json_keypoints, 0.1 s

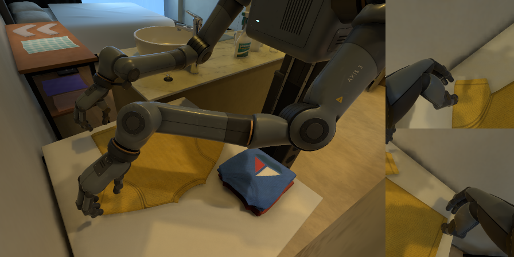R 654 -171 841, 1 0 -100, 98 20 1, 34, tips 17 22 123, 26 71 124, 6 73 124, -15 74 121. L 664 118 837, 0 0 -100, -98 -21 0, 34, tips 17 -23 123, 26 -72 124, 6 -75 124, -15 -74 121. Base. Camera 615 430 1274, -38 -67 -64, -89 45 6
{"right": {"points": [652.7, -170.9, 961.0, 627.4, -176.2, 840.7, 680.0, -165.5, 841.2], "thumb": [17.1, 22.2, 122.9], "index": [25.8, 71.3, 124.3], "middle": [5.6, 73.3, 124.2], "ring": [-15.0, 73.6, 121.1]}, "left": {"points": [664.0, 118.0, 957.2, 637.3, 111.9, 837.4, 690.0, 123.3, 837.1], "thumb": [17.0, -22.8, 123.1], "index": [25.8, -71.8, 124.4], "middle": [5.6, -74.7, 124.2], "ring": [-15.0, -73.7, 121.0]}, "base": [0.0, 0.0, 0.000]}

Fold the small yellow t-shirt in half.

{"right": {"points": [655.8, -171.9, 951.7, 633.8, -176.6, 831.5, 680.0, -166.9, 832.0], "thumb": [17.1, 24.8, 122.9], "index": [25.8, 69.7, 124.3], "middle": [5.6, 72.8, 124.0], "ring": [-15.0, 72.4, 121.1]}, "left": {"points": [670.8, 118.4, 948.3, 645.4, 112.1, 828.3, 696.4, 123.6, 828.3], "thumb": [17.0, -22.2, 123.2], "index": [25.9, -72.7, 124.5], "middle": [5.6, -73.4, 124.3], "ring": [-15.1, -72.6, 121.0]}, "base": [0.1, 0.0, 0.000]}
